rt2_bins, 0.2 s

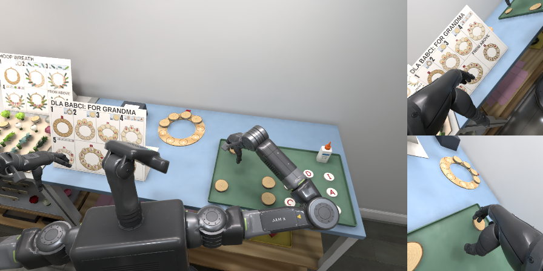R 434 -364 66, 1 0 -100, 97 22 1, 64, tips 15 7 124, 23 87 125, 6 87 125, -10 40 66, -22 39 59. L 340 308 146, 3 -3 -100, -79 61 -4, 96, tips 15 12 123, 21 -106 124, 4 -106 125, -13 -107 122, -28 -104 102. Base. Camera -246 -168 880, 70 -7 -71, -11 -99 -1

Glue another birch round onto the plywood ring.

0 95 95 126 128 128 128 83 128 128 128 128 128 128 128 128 128 128 128 128 128 128 128 127 128 128 128 128 128 0 128 128 128 128 128 128 128 128 128 128 128 128 128 128 128 128 128 128
